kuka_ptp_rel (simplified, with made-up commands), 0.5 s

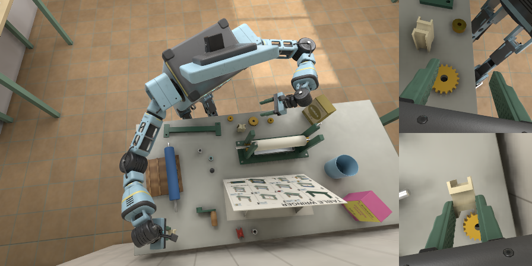R joints 85 60 -30 64 -109 100 115, 553 -579 980, 21 15 -97, 84 -54 10, 26. L joints 104 62 -82 116 -46 82 -81, 342 186 992, -51 -58 -64, -76 65 1, 64. Torso joints 421. Base. Camera 578 -397 1962, -31 21 -93, 59 81 -2

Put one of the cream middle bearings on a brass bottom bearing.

R: PTP_REL {A1 -1.28, A2 6.52, A3 0.11, A4 22.09, A5 7.15, A6 4.49, A7 -18.31}
R: GRIP(0.3)
